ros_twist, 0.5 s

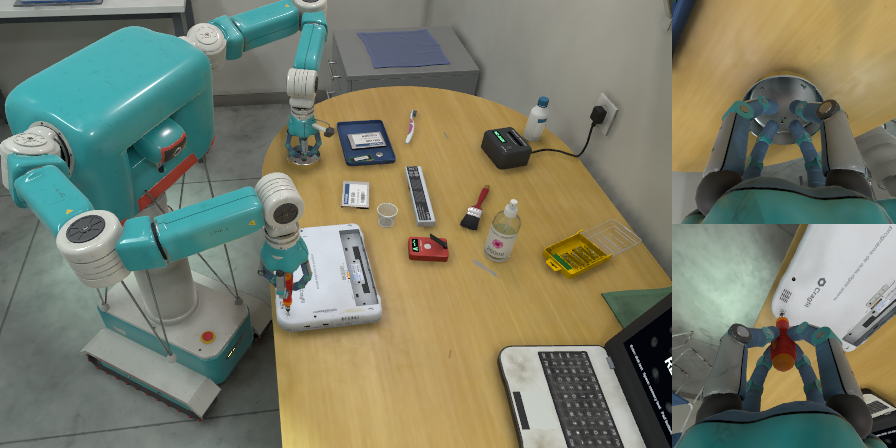R 568 -202 876, 2 1 -100, 95 31 2, 17, tips 0 -15 121, 14 0 122, 0 14 122, -16 0 122. L 332 292 775, 0 0 -100, 58 -82 0, 22, tips 0 17 123, 18 0 123, 0 -18 123, -18 0 123. Base. Camera 921 -764 1674, -30 65 -69, 90 44 3

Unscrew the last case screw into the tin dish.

right_twist: {linear: {x: -0.003, y: -0.003, z: 0.000}, angular: {x: 0.01, y: -0.01, z: 2.18}}
right_gripper: {position: 0.002}
right_thumb: {thumb_x: 0.000, thumb_y: 0.001, thumb_z: 0.001}
right_index: {index_x: 0.000, index_y: 0.000, index_z: 0.000}
right_middle: {middle_x: 0.000, middle_y: 0.000, middle_z: -0.001}
right_ring: {ring_x: -0.001, ring_y: 0.002, ring_z: 0.002}
left_twist: {linear: {x: 0.000, y: 0.000, z: 0.000}, angular: {x: 0.00, y: 0.00, z: 0.00}}
left_gripper: {position: 0.022}
left_thumb: {thumb_x: 0.000, thumb_y: 0.000, thumb_z: 0.000}
left_index: {index_x: 0.000, index_y: 0.000, index_z: 0.000}
left_middle: {middle_x: 0.000, middle_y: 0.000, middle_z: 0.000}
left_ring: {ring_x: 0.000, ring_y: 0.000, ring_z: 0.000}
cmd_vel: {linear: {x: 0.000, y: 0.000}, angular: {z: 0.000}}
